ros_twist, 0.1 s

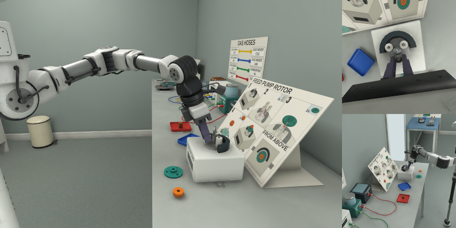R 564 -431 118, 22 -29 -93, -80 -60 0, 18. Camera 4 -609 382, 83 46 -31, 48 -88 1

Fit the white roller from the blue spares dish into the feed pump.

twist: {linear: {x: 0.000, y: 0.000, z: 0.000}, angular: {x: 0.00, y: 0.00, z: 0.00}}
gripper: {position: 0.029}
